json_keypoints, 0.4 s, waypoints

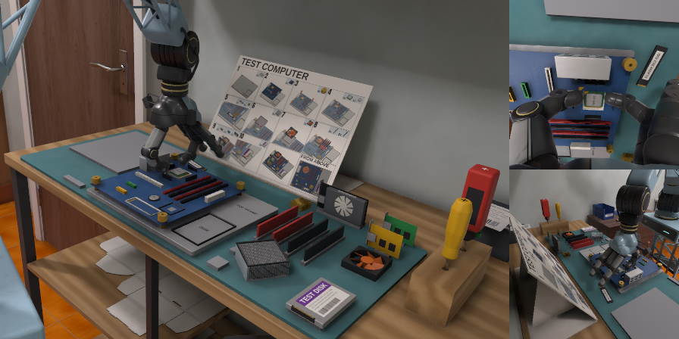R 592 367 51, 0 0 -100, 97 22 0, 34, tips 0 -30 158, 30 123 159, 0 27 160, -30 124 157. Base. Camera 79 -598 514, 57 72 -39, 80 -59 8
{"arm": {"points": [591.7, 367.3, 170.6, 565.5, 361.3, 50.6, 618.3, 373.3, 50.6], "thumb": [0.0, -30.0, 157.7], "index": [30.3, 122.5, 159.0], "middle": [0.0, 27.4, 160.3], "ring": [-30.3, 124.5, 156.8]}, "base": [0.0, 0.0, 0.000]}

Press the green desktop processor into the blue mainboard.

{"arm": {"points": [593.9, 368.9, 166.3, 566.9, 361.5, 46.5, 619.5, 374.0, 46.1], "thumb": [0.0, -30.2, 157.9], "index": [30.3, 125.5, 156.0], "middle": [0.0, 27.2, 160.0], "ring": [-30.3, 124.3, 156.9]}, "base": [0.0, 0.0, 0.001]}
